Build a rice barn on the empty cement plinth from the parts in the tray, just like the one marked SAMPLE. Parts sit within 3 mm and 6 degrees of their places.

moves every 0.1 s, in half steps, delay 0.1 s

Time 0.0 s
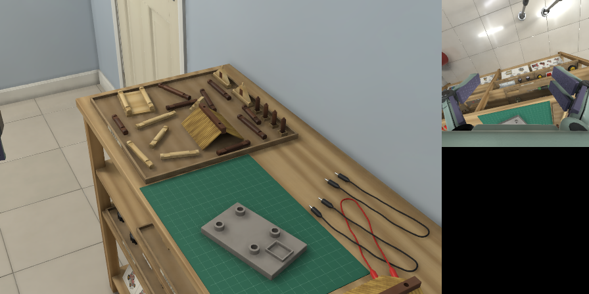C534 R402641432500600500478500598120e337623387

hold
B504500503
B514501509
B527502518
B540503527
B551505534
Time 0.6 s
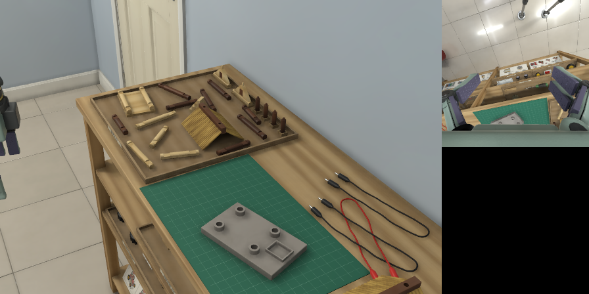C534 R410641438501600500475500597120e344623390

B559506539
B563506542
B562506542
B561506542
B556505538
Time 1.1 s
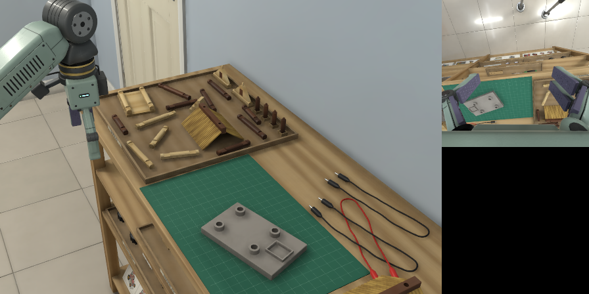C534 R442641469500600500461500592120e382623410

B547504532
B536503524
B523502516
hold
hold
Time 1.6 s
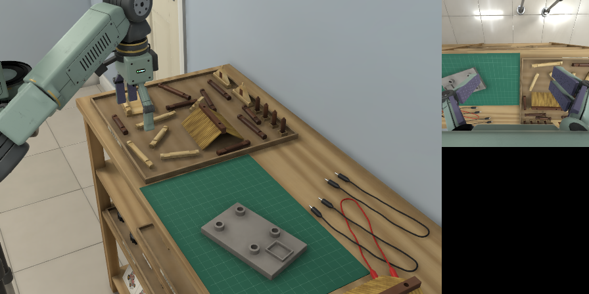C534 R460641491500600500452500588120e408623429

hold
hold
hold
hold
hold
R509502511500502500460e498480508
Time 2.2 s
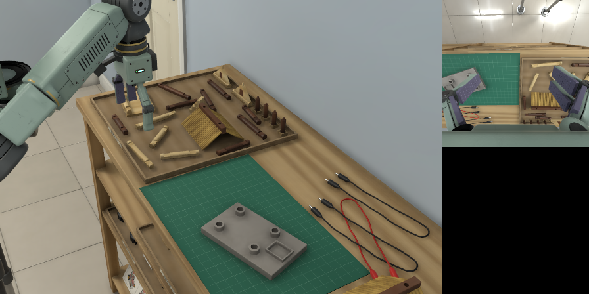C534 R459641490500600500452500588120e408623429

R519504525500506500460e506470514
R535506547500518500460e532468525
R549510564500528500460e562478535
R558512575500536500460e585492542
R559512578501538498460e590502546
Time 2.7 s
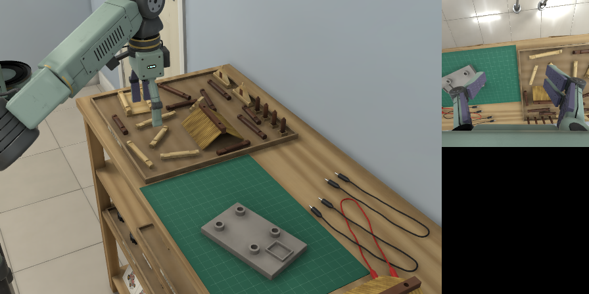C534 R466642499500600500463500593100e415617434

R561512580501540498460e589504551
R561514580501540498460e575492555
R561514580501540498460e569490560
R561512580501540498467e566494563
R559512578501538498500e563500566
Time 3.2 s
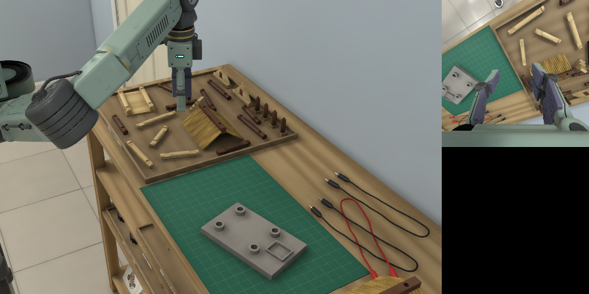C534 R482646520499600500499500600054e437615449

R561512580501538498500
R562512581501540498500
R561512580501540498500
R561512580501540498500
R561512578501540496500
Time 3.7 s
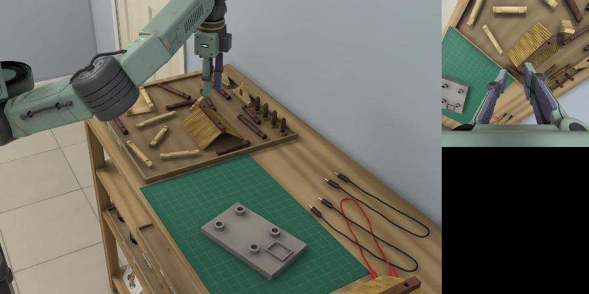C534 R498649541499600499534501594030e452613469

R561512580501540496500
R561514580501540498500
R561514580501540498500
R561516580503540499500
R559518578501540496500
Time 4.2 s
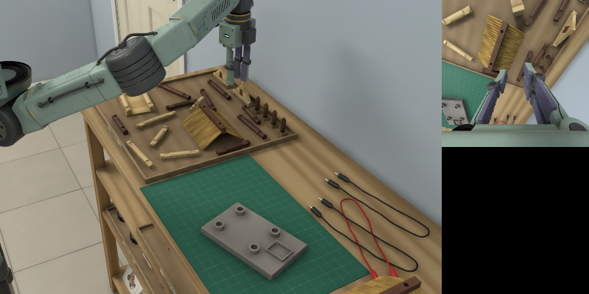C534 R514652562499600499566501575030e461613493

R558522575501538496500
R548528566501534498500
R539534550501528498500
R524530529501516498500
R512524510501506498500
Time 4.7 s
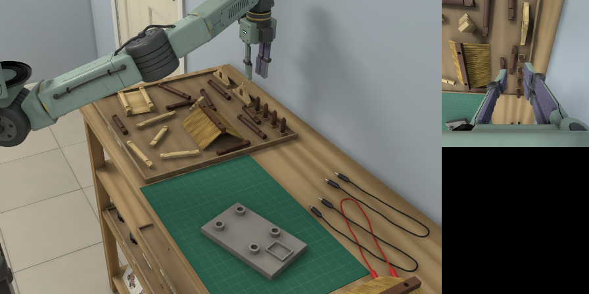C534 R527659580499600500586501551030e466619518

R504514501501502498500
hold
hold
R503508503
R506516506
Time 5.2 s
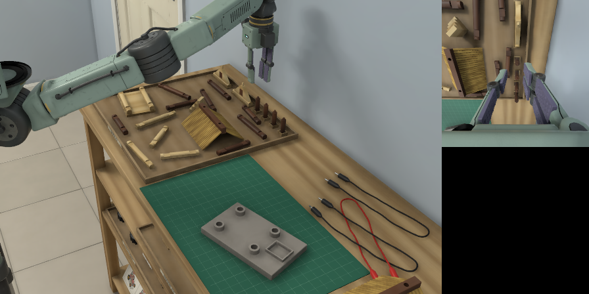C534 R528662581500600500588500548030e466621519

R506526506
R503532503
R500540500
R500548500
R500558500
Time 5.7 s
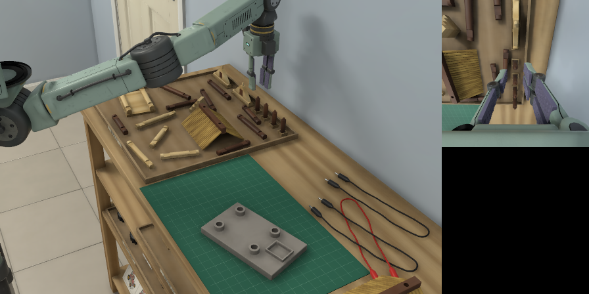C534 R529669582500600500588500548030e468624519

R500560500
R500546500
R500530500
R500516500
R500508500
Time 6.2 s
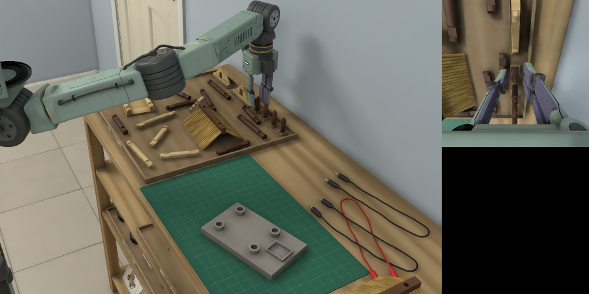C534 R529682582500600500588500548030e470630515

R500504500
hold
R500500500500500500470
hold
hold
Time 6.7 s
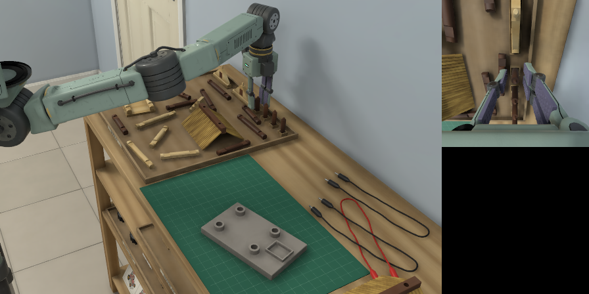C534 R530683582500600500588500548029e470630515

hold
hold
hold
hold
hold
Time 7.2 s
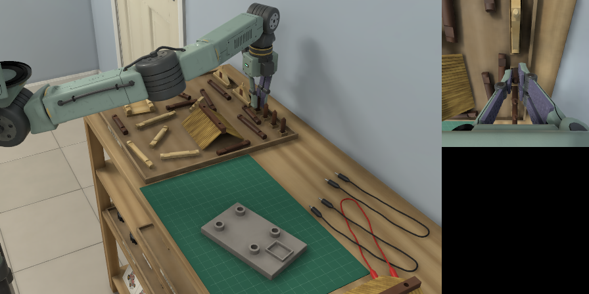C534 R530683582500600500588500548010e470630515

hold
hold
R500486500
R501468498
R497442489
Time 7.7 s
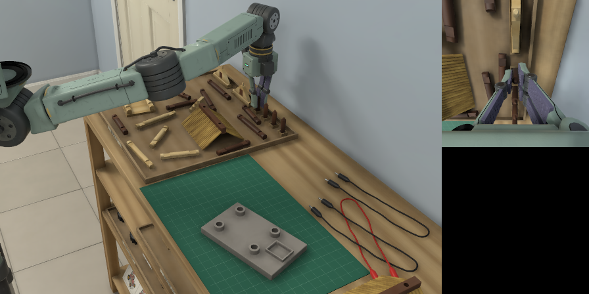C534 R530682582500600500588500548010e470630515

R496426472
R492424445
R490432419
R487452402
R486466393e476468404
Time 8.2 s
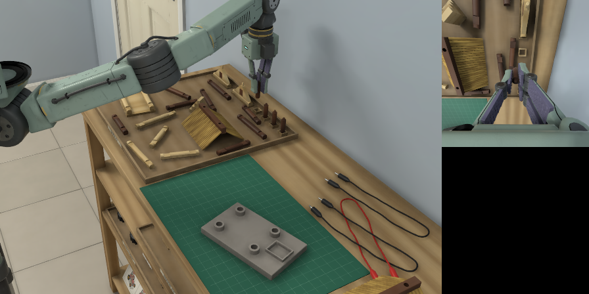C534 R528665571501600500588499548010e467621507

R485482388
R486490386
R484498384
R484502386
R486506386
